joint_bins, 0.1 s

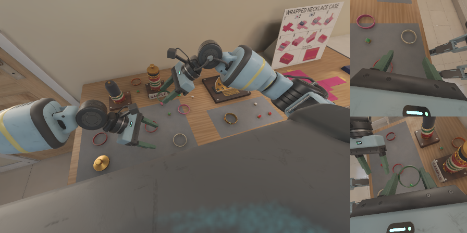R joints 83 42 -58 110 -90 66 -26, 485 -70 979, 8 70 -71, 99 -11 0, 57. L joints 106 40 -102 119 105 -40 138, 357 11 905, -21 -67 -71, -95 31 0, 78. Torso joints 433. Base. Camera 165 -19 1328, 50 -15 -85, -28 -96 0

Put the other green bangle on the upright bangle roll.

135 115 125 118 123 129 133 110 128 114 125 123 126 131 131 180 128 128 128 128
